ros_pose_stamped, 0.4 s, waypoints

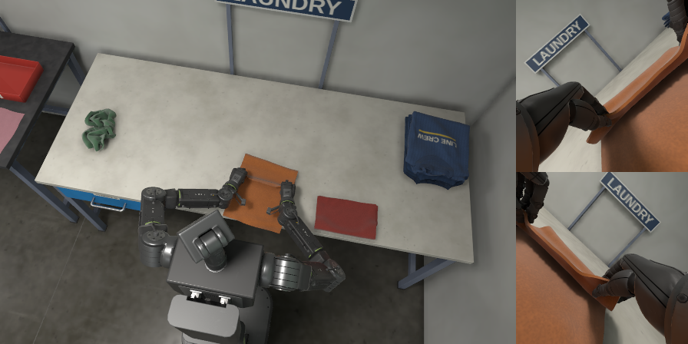R 548 -165 839, 55 7 -83, 82 10 56, 0, tips 13 33 106, 15 47 107, 2 44 107, -11 39 103, -23 40 92. L 570 19 840, 54 -14 -83, -80 20 -56, 0, tips 12 -32 106, 16 -43 106, 3 -41 107, -11 -38 102, -23 -40 92. Base. Camera -220 -154 2467, 45 6 -89, 18 -98 2
right_pose: {position: {x: 0.5479, y: -0.1646, z: 0.8394}, orientation: {x: 0.632, y: 0.717, z: 0.220, w: 0.193}}
right_gripper: {position: 0.0000}
right_thumb: {thumb_x: 0.0130, thumb_y: 0.0333, thumb_z: 0.1060}
right_index: {index_x: 0.0154, index_y: 0.0468, index_z: 0.1066}
right_middle: {middle_x: 0.0024, middle_y: 0.0436, middle_z: 0.1071}
right_ring: {ring_x: -0.0108, ring_y: 0.0386, ring_z: 0.1027}
right_little: {little_x: -0.0234, little_y: 0.0401, little_z: 0.0920}
left_pose: {position: {x: 0.5702, y: 0.0192, z: 0.8397}, orientation: {x: -0.589, y: 0.754, z: -0.231, w: 0.179}}
left_gripper: {position: 0.0000}
left_thumb: {thumb_x: 0.0120, thumb_y: -0.0321, thumb_z: 0.1057}
left_index: {index_x: 0.0155, index_y: -0.0431, index_z: 0.1056}
left_middle: {middle_x: 0.0033, middle_y: -0.0413, middle_z: 0.1069}
left_ring: {ring_x: -0.0106, ring_y: -0.0384, ring_z: 0.1019}
left_little: {little_x: -0.0234, little_y: -0.0404, little_z: 0.0917}
base: {forward: 0.0000, left: 0.0000, turn_left: 0.000}

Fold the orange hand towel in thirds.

right_pose: {position: {x: 0.5409, y: -0.1659, z: 0.8383}, orientation: {x: 0.633, y: 0.717, z: 0.219, w: 0.193}}
right_gripper: {position: 0.0032}
right_thumb: {thumb_x: 0.0124, thumb_y: 0.0325, thumb_z: 0.1032}
right_index: {index_x: 0.0179, index_y: 0.0485, index_z: 0.1052}
right_middle: {middle_x: 0.0038, middle_y: 0.0468, middle_z: 0.1046}
right_ring: {ring_x: -0.0108, ring_y: 0.0460, ring_z: 0.1020}
right_little: {little_x: -0.0233, little_y: 0.0474, little_z: 0.0920}
left_pose: {position: {x: 0.5630, y: 0.0223, z: 0.8377}, orientation: {x: -0.589, y: 0.754, z: -0.230, w: 0.179}}
left_gripper: {position: 0.0055}
left_thumb: {thumb_x: 0.0126, thumb_y: -0.0306, thumb_z: 0.1043}
left_index: {index_x: 0.0179, index_y: -0.0483, index_z: 0.1051}
left_middle: {middle_x: 0.0034, middle_y: -0.0486, middle_z: 0.1050}
left_ring: {ring_x: -0.0105, ring_y: -0.0475, ring_z: 0.1022}
left_little: {little_x: -0.0234, little_y: -0.0489, little_z: 0.0916}
base: {forward: 0.0000, left: 0.0002, turn_left: 0.000}
